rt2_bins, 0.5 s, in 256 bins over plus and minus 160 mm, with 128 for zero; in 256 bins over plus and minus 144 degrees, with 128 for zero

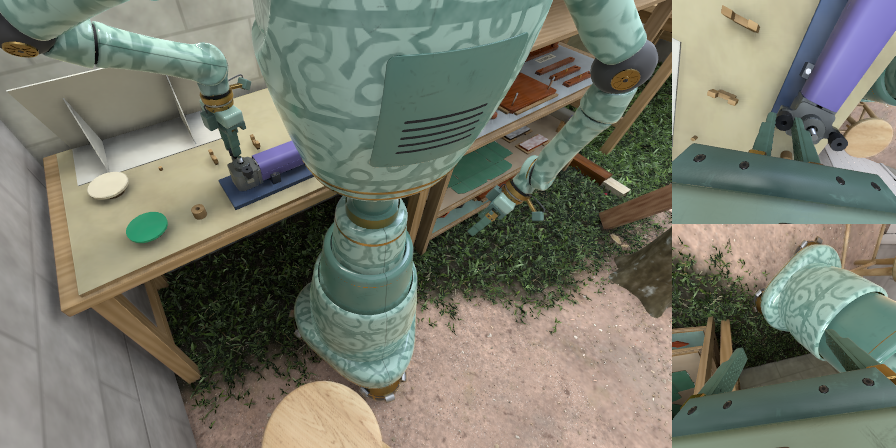R -23 -343 644, 11 44 -89, -53 78 32, 110. L 259 274 877, 0 0 -100, -91 -40 0, 23. Base. Camera -481 254 1408, 60 -21 -77, -34 -94 -1

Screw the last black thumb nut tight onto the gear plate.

0 128 128 128 128 128 128 0 128 128 128 128 128 129 166 128 128 128
